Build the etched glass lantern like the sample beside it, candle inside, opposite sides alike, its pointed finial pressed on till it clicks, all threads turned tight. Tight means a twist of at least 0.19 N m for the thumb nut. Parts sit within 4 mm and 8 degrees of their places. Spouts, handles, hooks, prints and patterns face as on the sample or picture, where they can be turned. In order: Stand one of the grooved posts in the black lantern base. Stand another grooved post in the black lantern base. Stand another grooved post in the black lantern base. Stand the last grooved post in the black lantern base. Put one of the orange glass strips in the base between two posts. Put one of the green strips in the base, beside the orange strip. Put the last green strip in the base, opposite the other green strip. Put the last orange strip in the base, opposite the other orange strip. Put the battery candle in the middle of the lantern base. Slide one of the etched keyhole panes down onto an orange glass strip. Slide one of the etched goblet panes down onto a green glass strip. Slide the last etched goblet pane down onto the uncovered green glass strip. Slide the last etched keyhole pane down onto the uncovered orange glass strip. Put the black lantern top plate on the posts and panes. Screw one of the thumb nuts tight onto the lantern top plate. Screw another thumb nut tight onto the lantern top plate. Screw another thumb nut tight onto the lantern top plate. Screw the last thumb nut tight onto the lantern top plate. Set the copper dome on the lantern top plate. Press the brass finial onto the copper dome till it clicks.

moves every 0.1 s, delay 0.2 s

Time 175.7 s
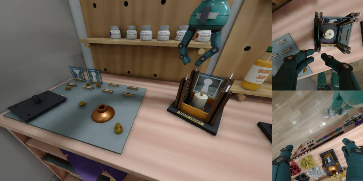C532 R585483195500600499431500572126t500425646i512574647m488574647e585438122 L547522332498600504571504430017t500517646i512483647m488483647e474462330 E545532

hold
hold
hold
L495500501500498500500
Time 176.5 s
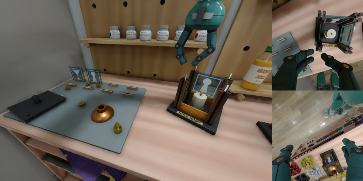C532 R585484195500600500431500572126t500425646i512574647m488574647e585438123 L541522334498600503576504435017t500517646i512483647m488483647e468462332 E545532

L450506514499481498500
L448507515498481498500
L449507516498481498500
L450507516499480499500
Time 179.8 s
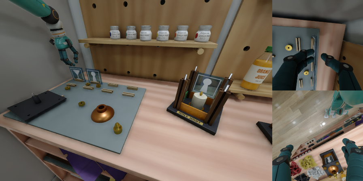C532 R585484195500600500431500572126t500425646i512574647m488574647e585438123 L405544404506598519530480593017t500517646i512483647m488483647e400460324 E545532

L499504500
L499510500
L499515499500499499500
L500516500
L500514500
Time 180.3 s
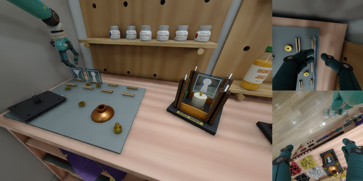C532 R585484196500600500431500572126t500425646i512574647m488574647e585438123 L405548404506598519529480594017t500517646i512483647m488483647e400462324 E545532

L500511500
L500506500
hold
hold
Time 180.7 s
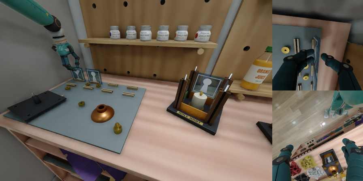C532 R585484195500600500431500572126t500425646i512574647m488574647e585438123 L405553404507598519529480594017t500517646i512483647m488483647e401465325 E545532

Lt500494500i500506500m500506500
hold
Lt500494500i500506500m500506500
Lt500494500i500507500m500506500
Lt500494500i500506500m500506500
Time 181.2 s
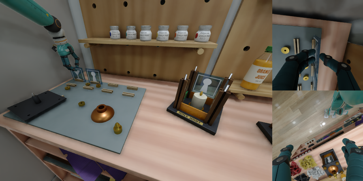C532 R585484195500600500431500572126t500425646i512574647m488574647e585438123 L405553404507598519529480594006t500512646i512488647m488488647e401465325 E545532

Lt500499499i500506499m500506499
L500501500t500494496i500505497m500505497
Lt500487493i500509495m500508495
L500500500t500481491i500512494m500511494
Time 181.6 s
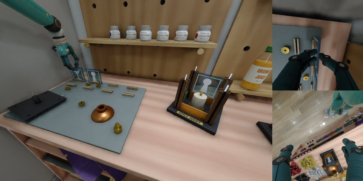C532 R585484195500600500431500572126t500425646i512574647m488574647e585438123 L405553404507598519529480594001t500511646i512492647m488492647e401465325 E545532

Lt500483492
hold
hold
hold
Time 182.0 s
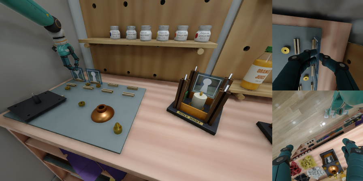C532 R585484195500600500431500572126t500425646i512574647m488574647e585438123 L405553404507598519529480594000t500508645i512492647m488492646e401465325 E545532

hold
hold
L501500500
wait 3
L499495496
L497488490
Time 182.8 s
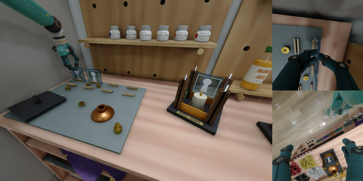C532 R585484195500600500431500572126t500425646i512574647m488574647e585438123 L405553404507598519529480594000t500508645i512492647m488492646e401465325 E545532

L494478481
L492471472
L491465466
L495462463500499500500
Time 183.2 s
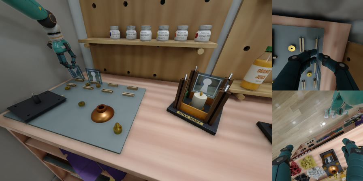C532 R585483195500600500431500572126t500425646i512574647m488574647e585438123 L402545397506598520529479594000t500508645i512492647m488492646e394453319 E545532

L503461462499497500500
L513463463498496499500
L526469467498494499500
L538475472497492499500
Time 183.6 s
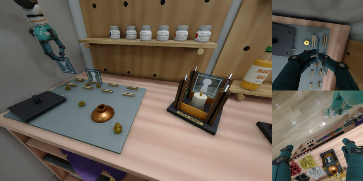C532 R585484195500600500431500572126t500425646i512574647m488574647e585438123 L403529381506598520525480595000t500508645i512492647m488492646e387436305 E545532

L546483479497490499500e500493494
L551489485497490499500
L554493488497490499500
L554494489496489499500
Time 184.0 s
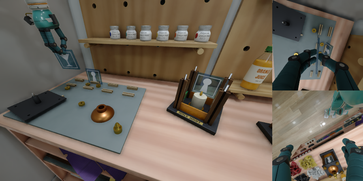C532 R585484196500600499431500572126t500425646i512574647m488574647e585438123 L421520371504598517512482598000t500508645i512492647m488492646e387432301 E545532

L554495490497489499500
L554495490497489499500
L554495490497489499500
L554495491497489499500
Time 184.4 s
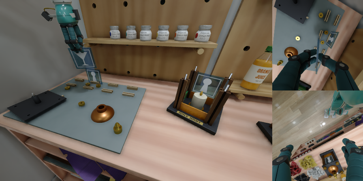C532 R585483195500600500431500572126t500425646i512574647m488574647e585438123 L444518366503599513496487599000t500508645i512492647m488492646e391438310 E545532

L554495491497489499500
L554495490497489499500t500486493i500513494m500512495
L554495490498490499500e533527528
L554495490498490499500
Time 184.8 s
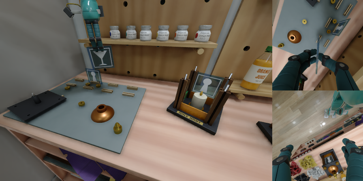C532 R585483195500600500431500572126t500425646i512574647m488574647e585438123 L465516362502599510482491598000t500508645i512492647m488492646e397448319 E545532

L554494490498489499500
L554495490497489499500
L554495490497489499500
L553495490498490499500
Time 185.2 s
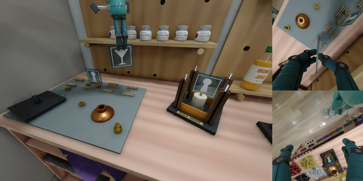C532 R585484195500600500431500572126t500425646i512574647m488574647e585438123 L491514357502600506465495594000t500508645i512492647m488492647e418461332 E545532

L553495490498490499500
L554495490498489499500
L554495490498489499500
L554495490498490499500
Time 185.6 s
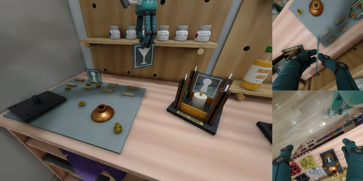C532 R585483195500600499431500572126t500425646i512574647m488574647e585438123 L514511352503600503450499587000t500508645i512492647m488492647e440466336 E545532

L553495490497490499500
L553495490497489499500
L552495491498489499500
L550495491499490499500
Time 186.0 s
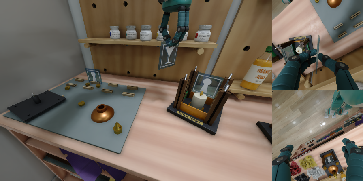C532 R585483195500600499431500572126t500425646i512574647m488574647e585438123 L537509347503600499437503578000t500508645i512492647m488492647e463467334 E545532

L541498492499492499500
L529502495499495499500
L515507498500497499500
L506510499
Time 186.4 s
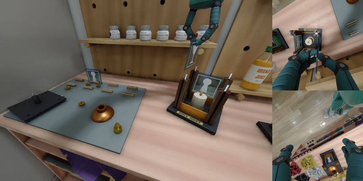C532 R585484195500600500431500572126t500425646i512574647m488574647e585438123 L554509344504600497429505570000t500508645i512492647m488492647e481465327 E545532

L501508500500500500500
hold
hold
hold
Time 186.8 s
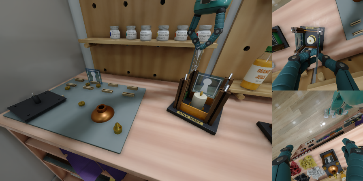C532 R585483195500600500431500572126t500425646i512574647m488574647e585438123 L556512344504600497428505569000t500508645i512492647m488492647e482467326 E545532

hold
L498502499501498500500
L496505498501497501500
L496507498501497501500
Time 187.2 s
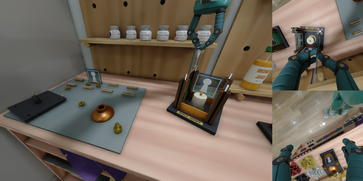C532 R585484195500600500431500572126t500425646i512574647m488574647e585438123 L556512343505600498427505568000t500508645i512492647m488492647e482467327 E545532

L498506499
hold
L500501500
hold
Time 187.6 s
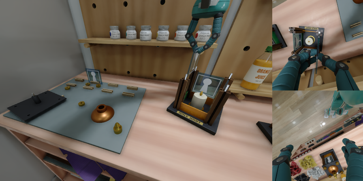C532 R585484195500600500431500572126t500425646i512574647m488574647e585438123 L555514343504600499425504566000t500508645i512492647m488492647e480468327 E545532

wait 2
L500501499501500501500
L500502499
L500504499
L500505500
L500505500
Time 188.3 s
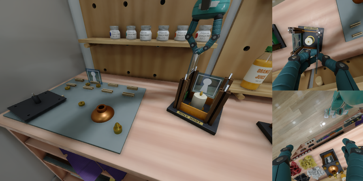C532 R585484195500600500431500572126t500425646i512574647m488574647e585438123 L555515343503600500425502567000t500508645i512492647m488492647e481469327 E545532

L500504500
hold
Lt500487494i500514493m500513494
hold
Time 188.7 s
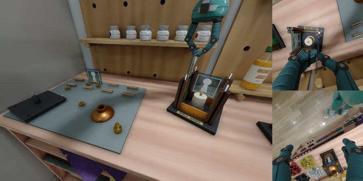C532 R585484195500600500431500572126t500425646i512574647m488574647e585438123 L555517343503600500425502567000t500508645i512492647m488492647e481470327 E545532

hold
L500506500t500489495i500512494m500511495
L500513500t500490496i500511495
L500522500t500491496i500510495m500510496
L500528500t500492496m500509496
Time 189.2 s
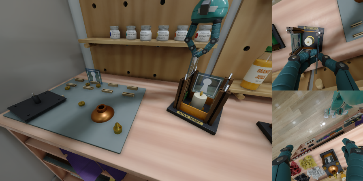C532 R585484195500600500431500572126t500425646i512574647m488574647e585438123 L555519343503600500425502567000t500508645i512492647m488492647e480471327 E545532

L500532500t500492497i500509496
L500530500m500508496
L500527500t500492497i500508496
L500524500
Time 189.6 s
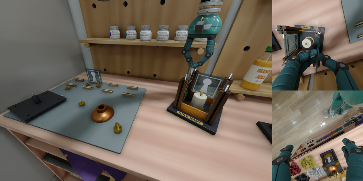C532 R585484195500600500431500572126t500425646i512574647m488574647e585438123 L555531343503600500425502567000t500509645i512492647m488492647e480477327 E545532

L500517500t500493497m500507497
L499510500
L500504500
hold
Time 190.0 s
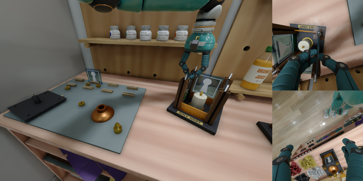C532 R585484195500600500431500572126t500425646i512574647m488574647e585438123 L555540343503600500425502567000t500509645i512492647m488492646e480481326 E545532

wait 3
Lt500495498i500506498m500506498
Lt500498499i500502499m500502499
L500501500t500501500i500499500m500499500
Lt500502500i500498500m500498500
Lt500503500i500497500m500497500
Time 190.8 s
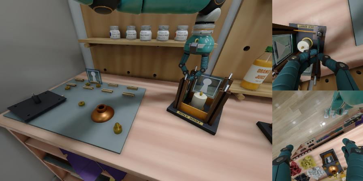C532 R585484195500600500431500572126t500425646i512574647m488574647e585438123 L555541343503600500425502567001t500509645i512491647m488491647e480481326 E545532

Lt500504500i500496500m500496500
Lt500507500i500494500m500494500
hold
hold
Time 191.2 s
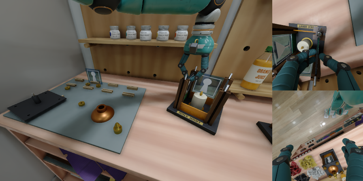C532 R585484195500600500431500572126t500425646i512574647m488574647e585438123 L555541343503600500425502567010t500514646i512487647m488486647e480481326 E545532

hold
hold
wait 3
L500493500
L499485500
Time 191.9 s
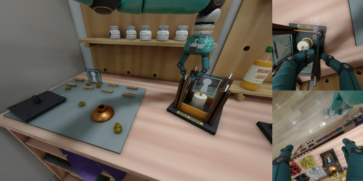C532 R585484195500600500431500572126t500425646i512574647m488574647e585438123 L555541343503600500425502567017t500518646i512484647m488483647e480481326 E545532

L495473500500501500500
L488466500500503500500
L473469499500506500500
L459480499500509500500
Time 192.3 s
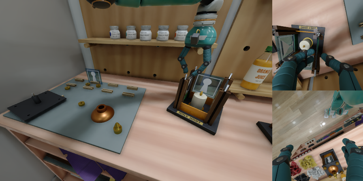C532 R585484195500600500431500572126t500425646i512574647m488574647e585438123 L552531343503600500427502568017t500518646i512484647m488483647e477476328 E545532

L450494499500511501500
L447502499500512501500
L447507500499512501500
L447507502499512501500
